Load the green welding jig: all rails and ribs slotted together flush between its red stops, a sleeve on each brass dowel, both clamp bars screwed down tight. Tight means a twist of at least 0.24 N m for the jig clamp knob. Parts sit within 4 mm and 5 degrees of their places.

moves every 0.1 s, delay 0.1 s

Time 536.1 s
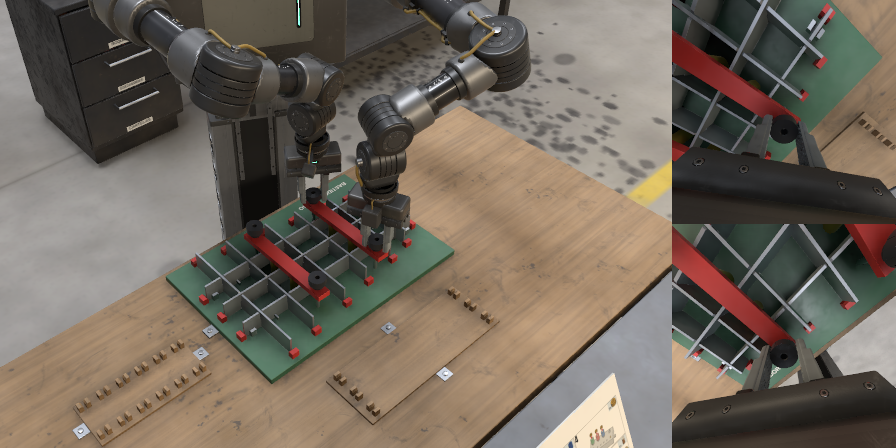C543 R494768553500600500400500493033e461670511 L526768518500600500586500450032e576672539

R499500501500559500500 L500500501500559500500e496490497
R500500501500564500500 L500500501500563500500
R500500501500565500500 L500500500500564500500
R500500500500565500500e499502499 L500500500500565500500e494490496
R500500500500564500500 L500500500500565500500
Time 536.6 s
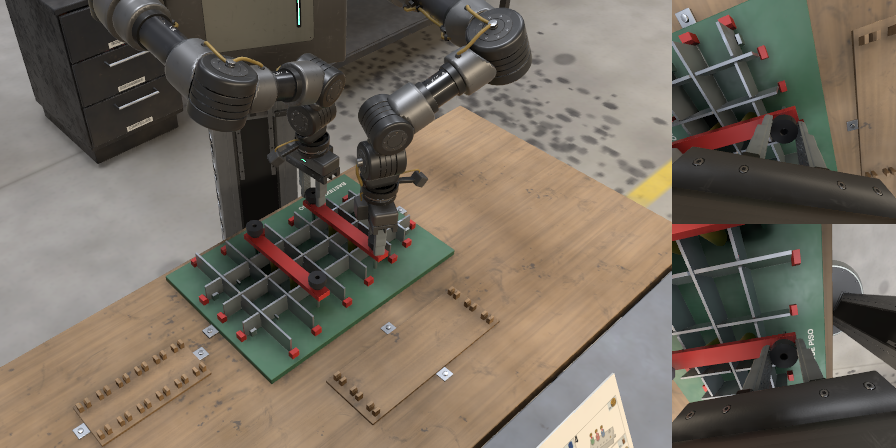C543 R494768553500600500446500584033e459674510 L525768518500600500498500400032e574667538

R500500500500563500500e498504499 L500500500500564500500
R500500500500564500500e500500500 L500500500500564500500
R500500500500564500500e502495501 L500500500500564500500
R500500500500564500500 L500500500500564500500
R500500500500564500500e499505500 L500500500500563500500
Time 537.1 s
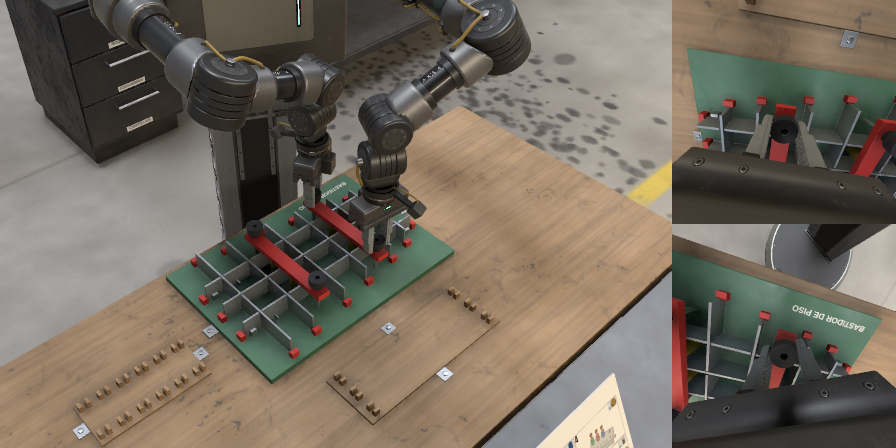C543 R494768553500600500550500586033e459675510 L526768518500600500410500457032e571662537

R500500500500564500500e501498501 L500500500500564500500e497497499
R500500500499564500500 L500500500499564500500
R500500500499563500500e500503500 L500500500499563500500e500501500
R500500500500565500500e501498500 L500500500500565500500e499502499
R500500500500564500500 L500500500500564500500
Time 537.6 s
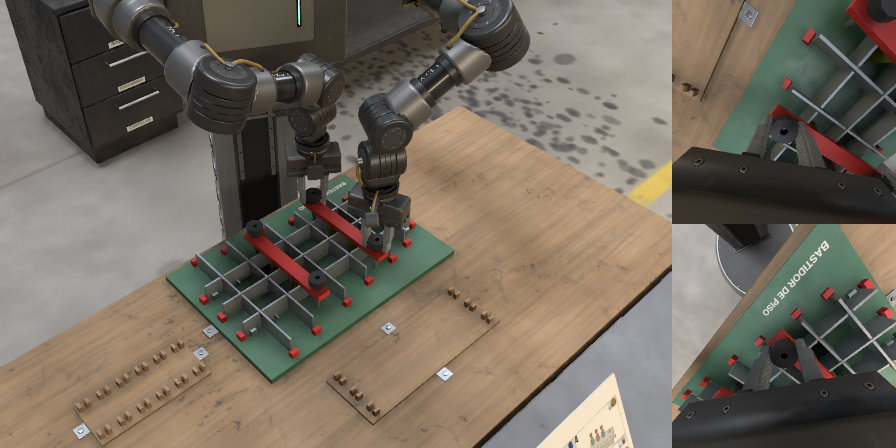C543 R494768553500600500600500494033e459675510 L526768518500600500421500561032e571661537

R500500500500565500500e499503500 L499501500500564500500e500502500
R500500500500564500500e501496500 L499501500500564500500
R499500500500564500500 L499500500500564500500
R499500500500564500500e499503500 L499500500500565500500e500501500
R499500500500564500500e501498501 L499500500500564500500
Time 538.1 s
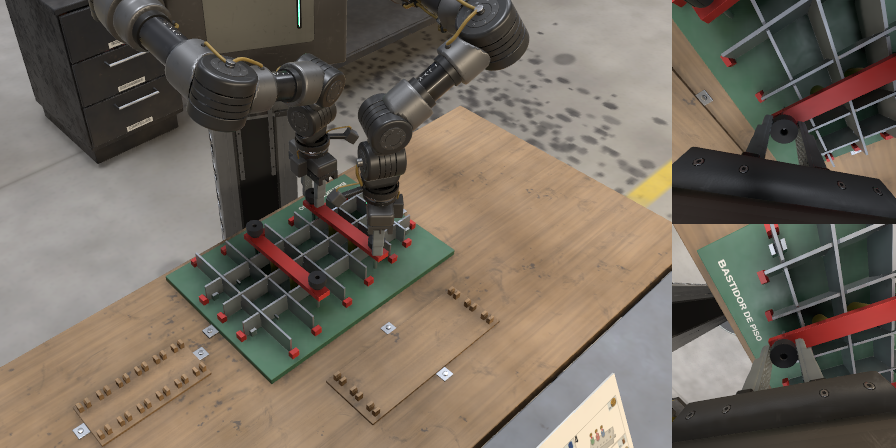C543 R494768553500600500539500408033e459675510 L526768518500600500520500598032e570660536

R499500500500564500500e501497501 L499500500500564500500
R499500500500560500500 L499500500500559500500
R499500500500539500500 L499500500500539500500
R499500500500516500500
hold
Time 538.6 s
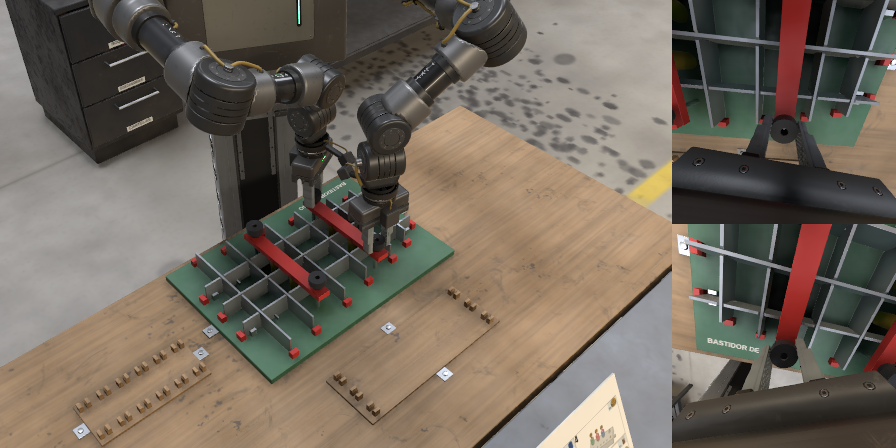C543 R494768553500600500462500408033e458676510 L526768518500600500584499555032e568658535

hold
R499500500500499500510 L499500501500499500511
R499500500500494500500 L499500501500494501500
R500500500500475500500 L500500500500475500500
R500500501500454500500e506487503 L501500500500454500500
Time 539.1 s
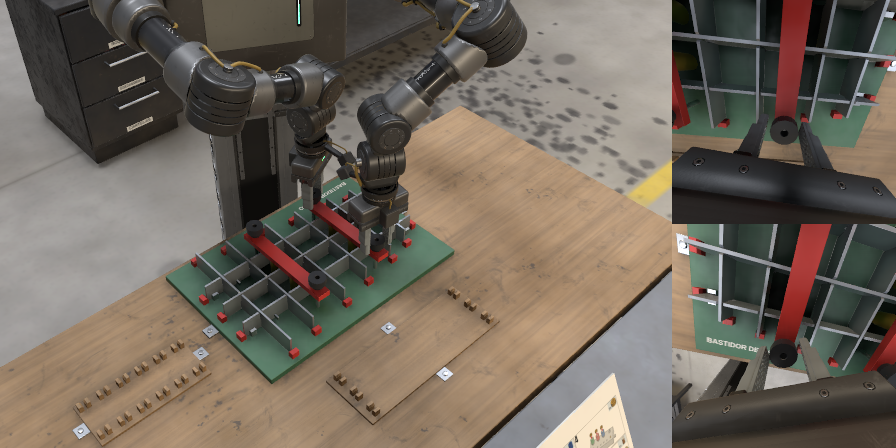C543 R493768553500600500475500403043e458676510 L525768518500600500575500566043e569659536

R501500500500441500500 L501501500500441500500
R500500500500438500500 L500500500500438500500
R500499500500436500500 L500499500500436500500
R499500500500436500500e503495502 L499500500500436500500
R500500500500436500500e501500501 L500500500500436500500
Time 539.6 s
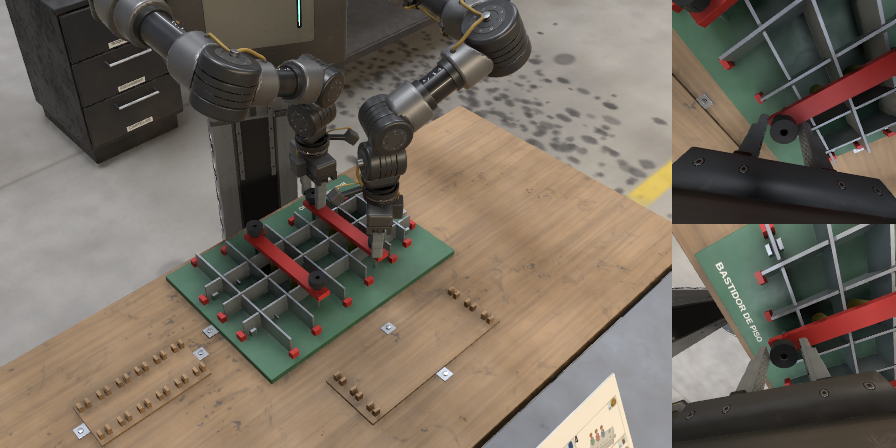C543 R493768553500600500572500431043e461670511 L526768518499600500479500598043e573665538

R500500501500437500500 L500500500500437499500
R500499500500436500500e500501500 L500500500500436499500
R500500500500436500500e499505499 L499501501500437500500e502509502
R500500500500436500500 L500500500500436500500
R500500500500437500500e500499500 L500499500500436500500
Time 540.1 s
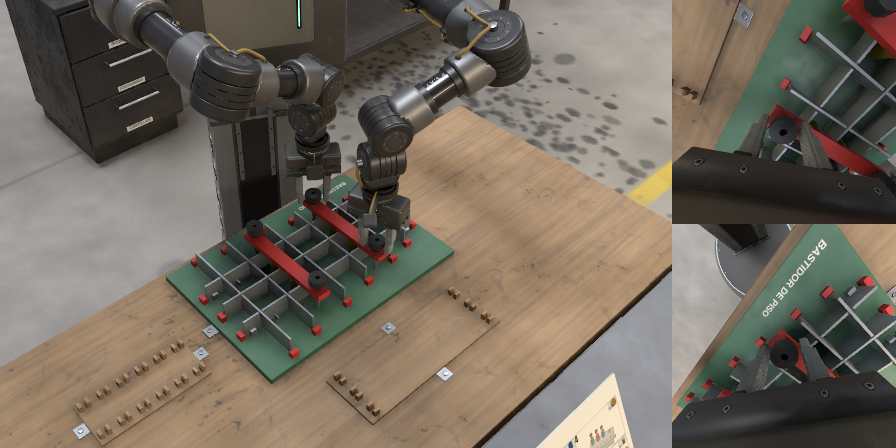C543 R494768553500600500594500534043e461670511 L526768518500600500403500526043e575669539

R499501500500437500500 L500501501500436500500
R500499500500437500500e500498500 L500500500500437500500
R500499500500435500500e500502500 L500500500500436500500
R500500501501436500500 L499500500500437500500e499498499
R500501500500436500500e500498500 L500500500500436500500
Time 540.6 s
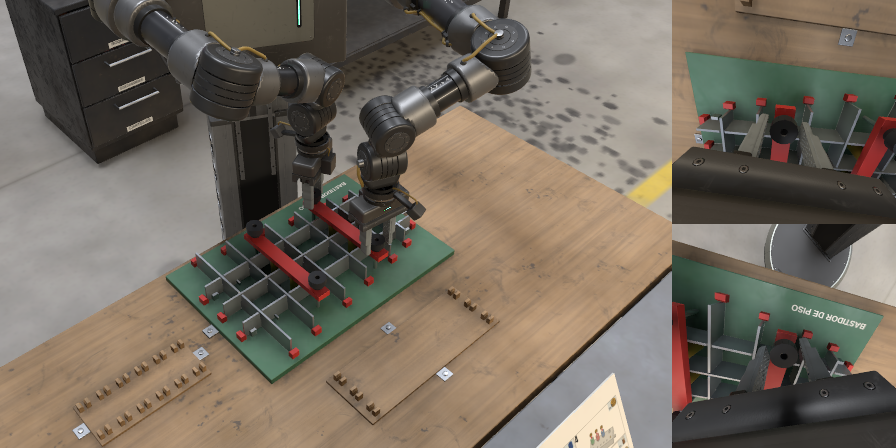C543 R494768553500600500512500599043e461670511 L526768518499600500434500425043e576674540

R500499499500437500500e500499500 L500498499500437500500
R500500501500437500500e498504499 L500500501501437500500e499498499
R500500501500437500500 L500501501501436500500
R500500500500436500500e499500499 L500500500500436500500e498501499
R500500499500437500500e499502499 L499500500500437500500e498499499
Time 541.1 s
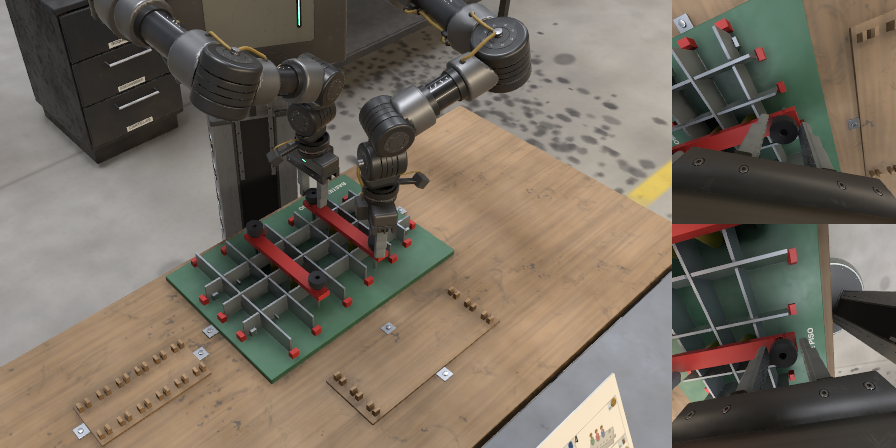C543 R494768553500600499417500556043e461670512 L525768518500600500537500407043e576674540

R500500500501436500500 L500499500500436500500e499495499
R499500500500441500460e501498501 L500499500500441500460
R500500500500461500460 L500500500500462500460
R500500500500489500460 L500500500500489500460
R499500500500522500500 L500501500500522500462
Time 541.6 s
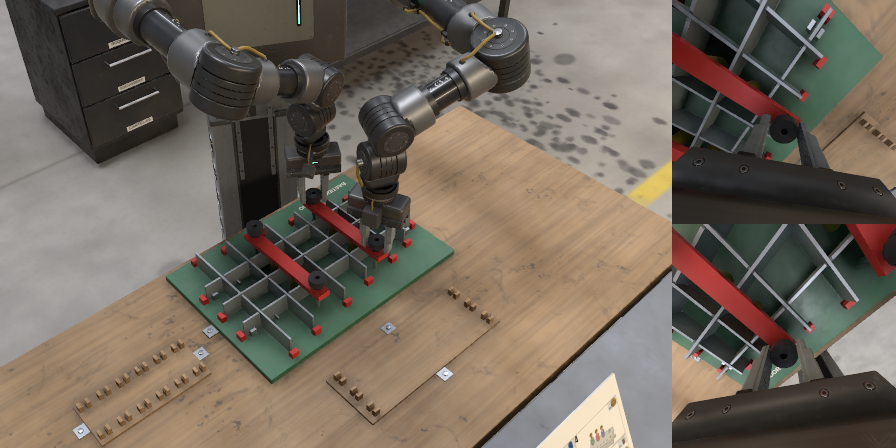C543 R494768553500600500402500483033e461670511 L526768518500600500591500459033e576673540

R499500500500546500500 L500500501500546500500
R500500500500560500500 L500501500500560500500
R500500500500564500500 L500501500500564500500e495490496
R500500500500564500500 L500501500500565500500
R499500500500563500500e500501500 L500501500500564500500
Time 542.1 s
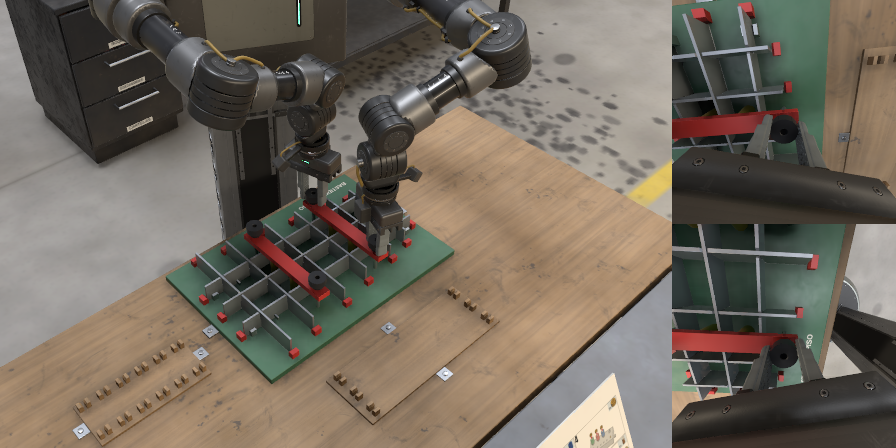C543 R494768553500600500428500569033e459675510 L525768518500600500521500402032e575670539

R499500500500565500500 L500501500500565500500
R500500500500564500500e499503500 L500501500500564500500
R500500500500564500500e500499500 L500501500500564499500
R500500500500563500500e502496501 L500500500500563500500
R500500500500564500500 L500500500500564500500
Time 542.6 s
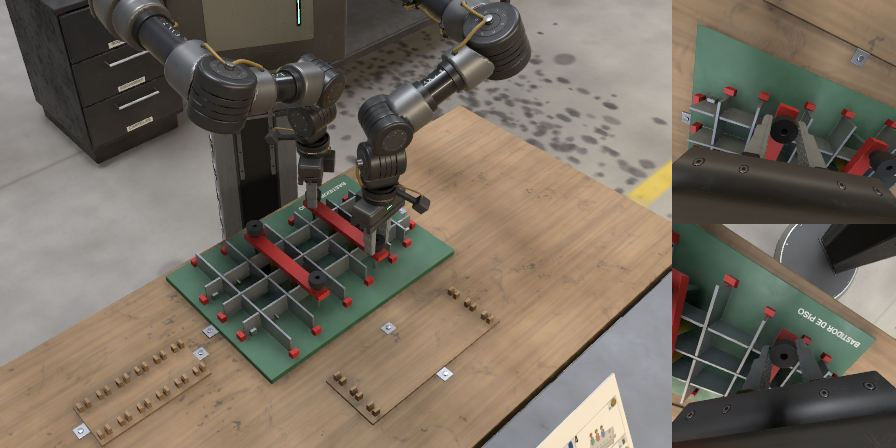C543 R494768553500600500531500595033e459675510 L526768518500600500421500439032e572665537

R500500500500563500500e500500500 L500500500500563500500e493488497
R500500500500564500500e502495501 L500500500500564500500
R500500500500564500500 L500501500499564500500e497498499
R500500500500563500500e500501500 L500501500500563500500
R500500500500563500500e501498501 L500500500500563500500e499501500
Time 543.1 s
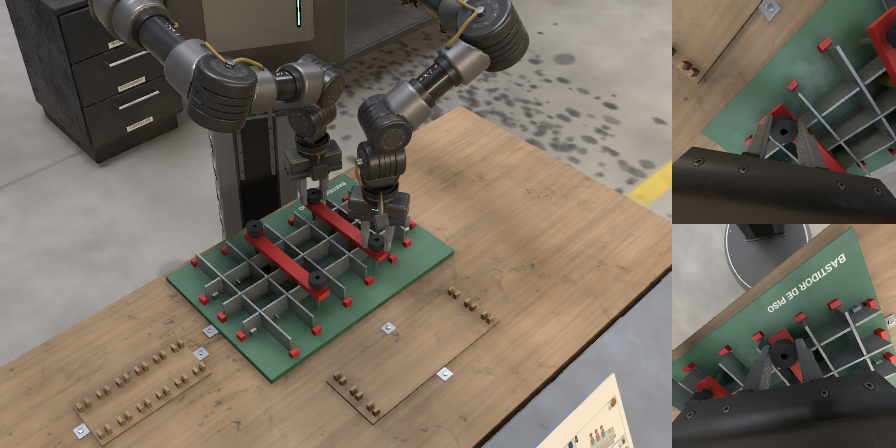C543 R494768553500600500599500516033e459675510 L526768518500600500409500542032e570661536

R500500500499564500500 L500501500500564500500e503504501
R500500500499564500500e500502500 L500501500500564500500
R500500500500565500500e501498500 L499501500500564500500e500501499
R500500500500565500500 L499501500500565500500
R500500500500564500500e499504500 L499501500500565500500
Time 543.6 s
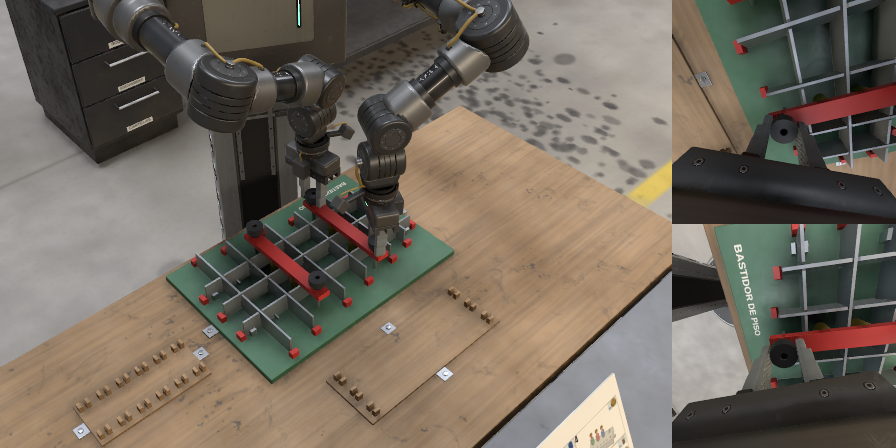C543 R494768553500600500558500418033e459675510 L526768518500600500498500600032e570661536

R500500500500563500500e501498501 L499501500500564500500e502502501
R500500500500563500500 L499501500500563500500
R500500500499560500500e500502500 L500501500500560500500
R500500500499540500500 L500501500500540500500
R500500500500516500500
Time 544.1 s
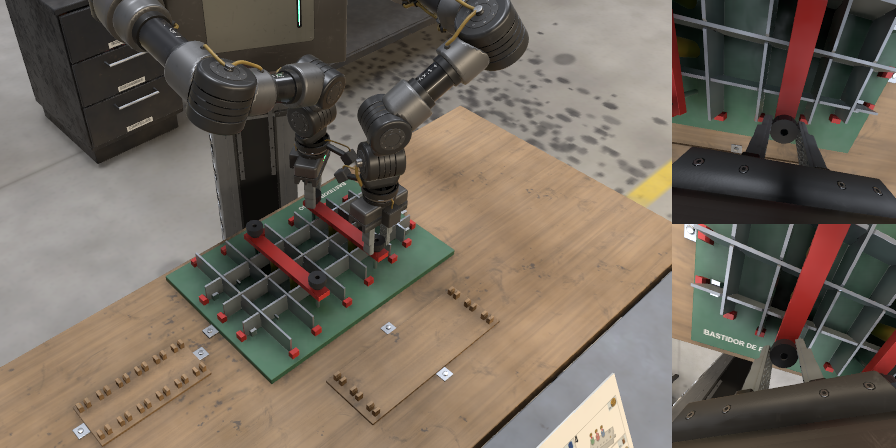C543 R494768553500600500464500407033e458676510 L526768518500600500582500557032e569659536

hold
L500500500500500500500
hold
R500500500499500500510 L500500500500499500511
R500500500499499500500 L500500500500498500500
R500500500500485500500 L500500500500485500500
R500500500500463500500 L500500501500464500500
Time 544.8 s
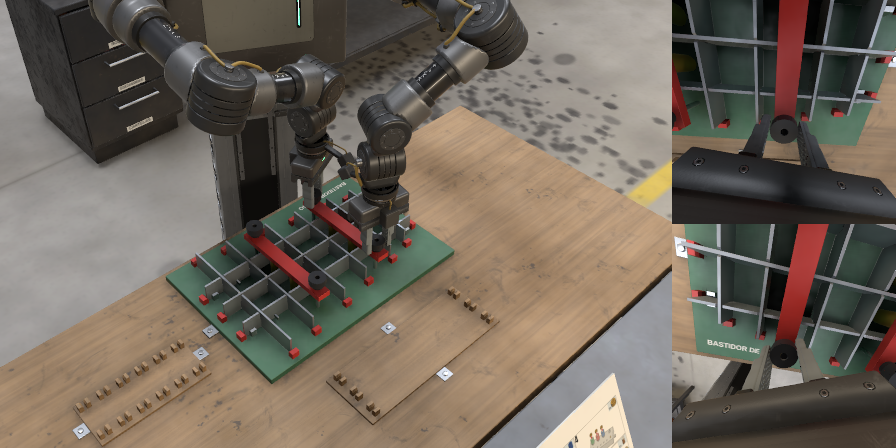C543 R494768553500600500464500407043e459676510 L526768518500600500582500557043e570660536

R499500500500446500500 L500500501500446500500
R500500501500439500500e505487503 L500500500500439500500
R500500500500437500500 L500500500500437500500
R500500500500437500500 L500500500500436500500
R499500500500436500500e501499501 L500501500500436500500
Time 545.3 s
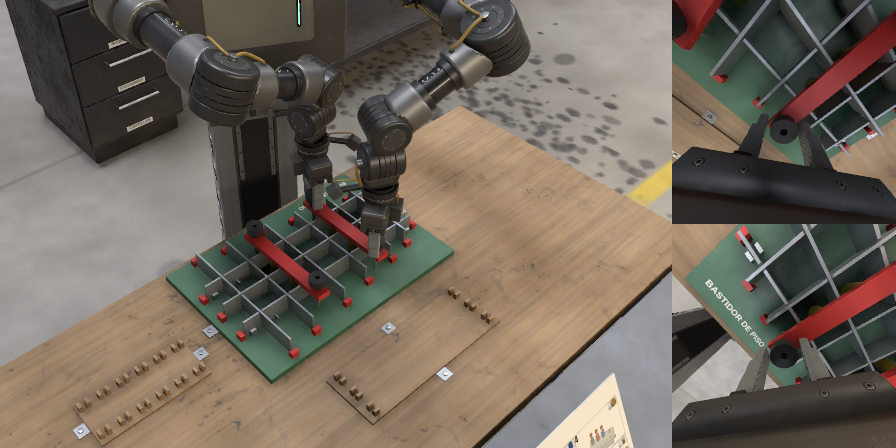C543 R494768553500600500555500417043e460671511 L526768518500600500502500600043e573665537

R500499500500436500500 L499500500500436500500
R500500500500437500500 L499500500500437500500
R500500500500437500500e500502500 L500500500500437500500
R500500501500437500500 L500500500500437500500e503509502
R500500500500436500500 L500500500500436500500
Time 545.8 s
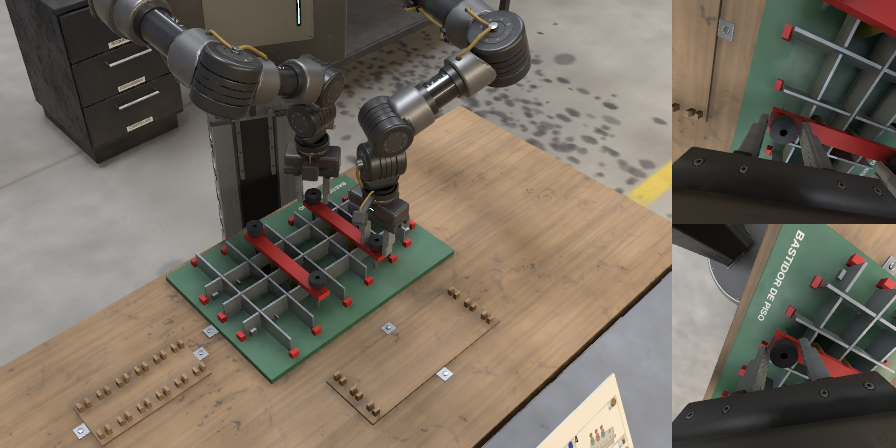C543 R494768553500600500599500511043e461671511 L526768518500600500412500547043e575671539

R500499499500435500500e500500500 L500499500500436500500
R499500500500435500500e497506498 L500500501500435500500
R499500500500436500500 L500500500500436499500e500500500
R500500500500437500500e499502500 L499500500500437499500e498497498
R500500500500436500500 L499500500500436500500
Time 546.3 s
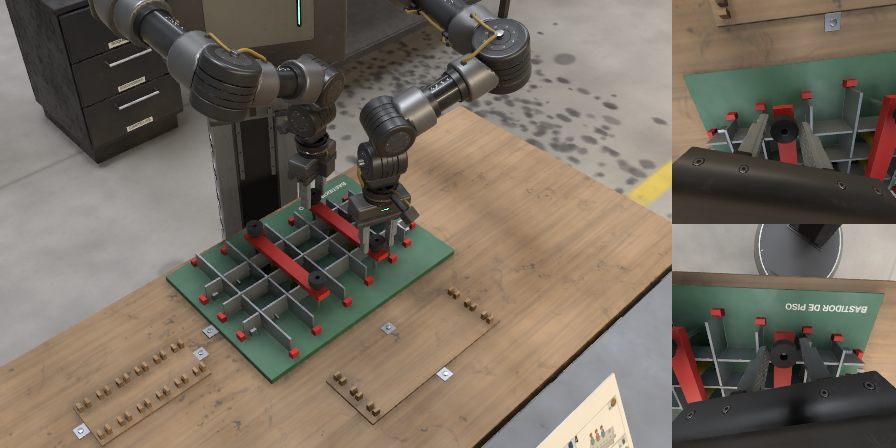C543 R494768553500600500533500594043e461670511 L526768518500600500419500441043e576673539

R500500500500437500500 L499499500500437500500e500500500
R500500500500437500500e500500500 L501500500500437500500e499496499
R500500501500436500500 L500500500500436500500
R500500500500437500500e500500500 L499500500500436500500e500501500
R500499500500436500500e498503499 L499500500500436500500e499497499
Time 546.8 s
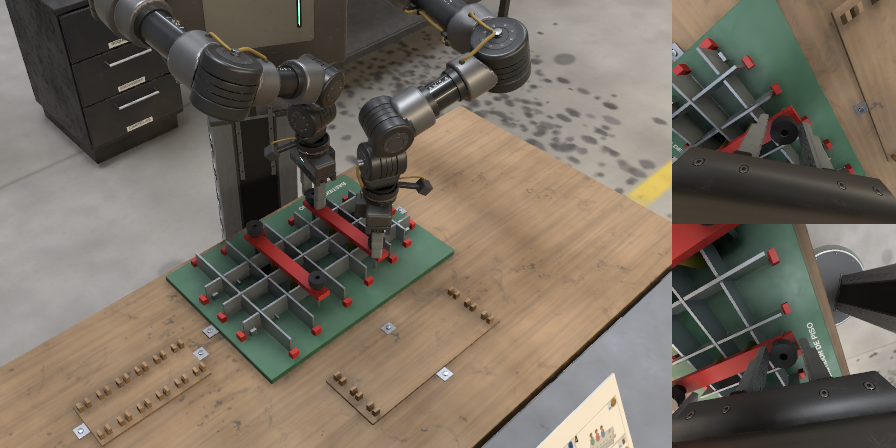C543 R494768553500600499431500572043e461669512 L525768518500600500516500401043e576674540

R500500500501437501500 L500500500500437500500
R500500500500436500500 L500500500500436501500e501504501
R500500500500450500460 L500500500500450501460
R500500501500475500460 L501500501500475500460e500499500
R500500500500507500460 L500500501501507500460
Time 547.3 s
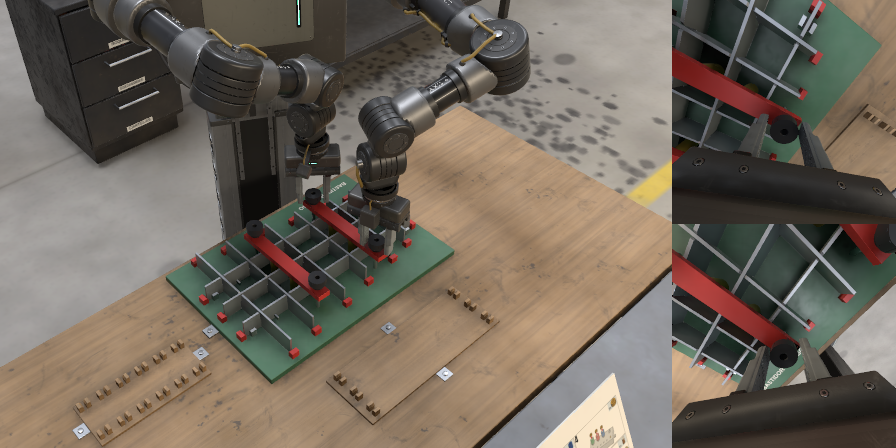C543 R494768553500600500402500483040e461668512 L526768518500600500591500459043e576674540

R500500500500536500466 L499500500500536500462
R500500500500554500500 L499500500500555500500e498490498
R500500500500561500500 L499500500500561500500
R499500500500563500500 L499500500500563500500
R499500500500564500500 L499500500500564500500e495490496
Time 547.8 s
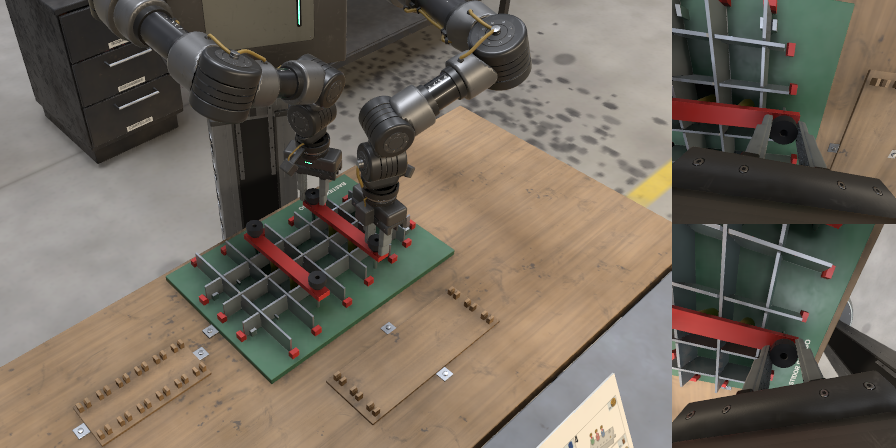C543 R494768553500600500415500552033e460673511 L526768518500600500541500409033e575670539

R499500500500564500500 L499500500500564500500
R499500500500564500500e500500500 L499500500500564500500
R499500500500563500500 L499500500500563500500
R499500500500563500500e499502500 L499500500500563500500e494488497
R499500500500563500500e501498501 L499500501500563500500
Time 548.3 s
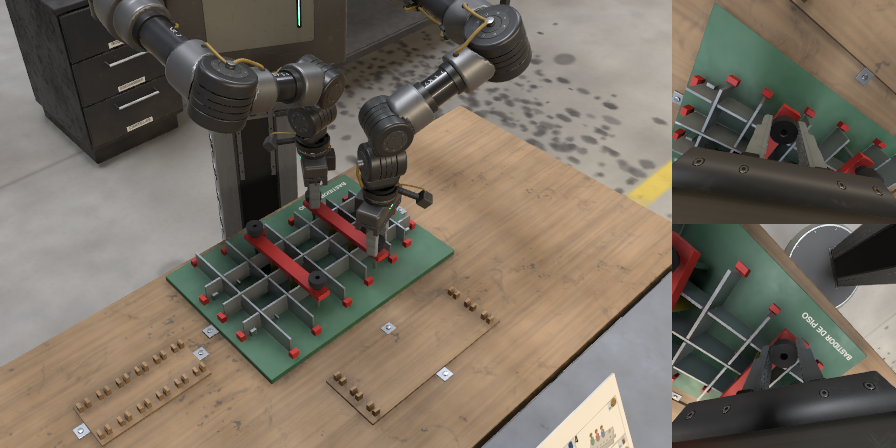C543 R494768553500600500509500600033e458676510 L526768518500600500437500423033e572665537

R499500500499564500500 L499500501500564500500
R499500500499564500500e500502500 L499500501500564500500
R499500501500564500500e502497501 L500500501500564500500e500499500
R499500501500564500500 L500500501500564500500
R499500501500564500500e499504500 L500500501500564500500
